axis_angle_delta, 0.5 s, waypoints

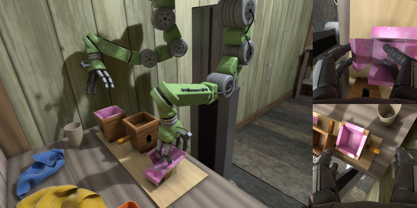R 457 -308 242, 22 37 -90, 29 -91 -30, 126, tips 18 -74 147, 18 74 147, -18 74 147, -18 -74 147. L 429 168 70, -13 0 -99, 99 0 -13, 62, tips 19 46 146, 18 -32 148, -18 -32 147, -18 50 145. Base. Camera 850 569 542, -60 -69 -41, -73 68 -8

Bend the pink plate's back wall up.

right position: 0.2 0.0 -0.1; rotation: -0.47 0.86 0.19 0.1
left position: 0.6 0.1 0.5; rotation: 0.02 1.00 -0.01 18.9; gripper: 6.5; thumb: 0.0 0.6 0.1; index: 0.0 0.2 0.0; middle: 0.0 0.4 0.0; ring: 0.0 0.0 0.1
base: 0.0 0.0 0.0
